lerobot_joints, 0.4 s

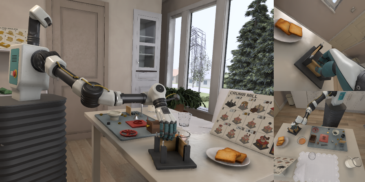R joints 18 61 61 20 -91 95, 307 -775 832, 0 -3 -100, -48 -87 3, 2, tips 16 39 124, 21 57 125, 4 54 125, -13 51 121, -28 53 109. Torso joints 275. Base. Camera -419 -1216 1143, 74 66 -12, 67 -75 3
{"j1.pos": 18.4, "j2.pos": 61.1, "j3.pos": 61.4, "j4.pos": 19.8, "j5.pos": -90.7, "j6.pos": 94.7, "grip.pos": 2, "thumb_x.pos": 15.6, "thumb_y.pos": 38.9, "thumb_z.pos": 124.3, "index_x.pos": 21.1, "index_y.pos": 57.0, "index_z.pos": 125.1, "middle_x.pos": 3.6, "middle_y.pos": 54.4, "middle_z.pos": 125.2, "ring_x.pos": -12.8, "ring_y.pos": 50.9, "ring_z.pos": 121.3, "little_x.pos": -27.8, "little_y.pos": 53.2, "little_z.pos": 109.3, "t1.pos": 274.9, "forward.pos": 0.0, "left.pos": 0.0, "turn_left.pos": 0.0}

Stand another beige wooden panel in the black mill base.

{"j1.pos": 18.2, "j2.pos": 61.4, "j3.pos": 61.7, "j4.pos": 20.2, "j5.pos": -91.0, "j6.pos": 94.8, "grip.pos": 7, "thumb_x.pos": 15.6, "thumb_y.pos": 35.2, "thumb_z.pos": 124.4, "index_x.pos": 21.2, "index_y.pos": 60.2, "index_z.pos": 125.1, "middle_x.pos": 3.5, "middle_y.pos": 57.9, "middle_z.pos": 125.2, "ring_x.pos": -13.1, "ring_y.pos": 53.9, "ring_z.pos": 121.4, "little_x.pos": -27.8, "little_y.pos": 56.7, "little_z.pos": 109.3, "t1.pos": 274.9, "forward.pos": -0.1, "left.pos": -0.1, "turn_left.pos": 0.0}
